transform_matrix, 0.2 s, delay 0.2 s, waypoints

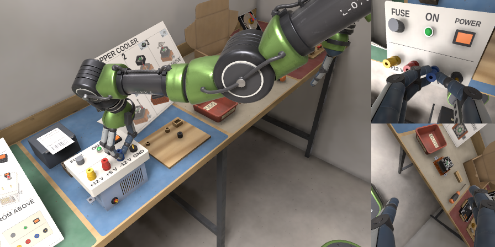R 491 -79 217, 57 14 -81, 80 -30 51, 126, tips 0 -75 146, 12 74 147, -12 74 147. L 578 571 142, -6 22 -97, 26 -94 -23, 7, tips 0 13 144, 12 -12 146, -12 -10 146. Base. Camera -30 727 703, 66 -41 -63, -57 -82 -7
right matrix: 0.169 0.804 0.570 0.491 0.943 -0.301 0.145 -0.079 0.288 0.513 -0.809 0.217; gripper: 0.126; thumb: 0.000 -0.075 0.146; index: 0.012 0.074 0.147; middle: -0.012 0.074 0.147
left matrix: 0.963 0.262 -0.055 0.578 0.268 -0.937 0.224 0.571 0.007 -0.231 -0.973 0.142; gripper: 0.007; thumb: 0.000 0.013 0.144; index: 0.012 -0.012 0.146; middle: -0.012 -0.010 0.146
base: 0.000 0.000 0.000

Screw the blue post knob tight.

right matrix: 0.171 0.804 0.569 0.491 0.943 -0.301 0.143 -0.079 0.286 0.512 -0.810 0.217
left matrix: 0.721 -0.676 0.154 0.576 -0.693 -0.703 0.160 0.572 0.000 -0.223 -0.975 0.143; gripper: 0.000; thumb: 0.000 0.001 0.140; index: 0.012 -0.004 0.143; middle: -0.012 -0.002 0.143
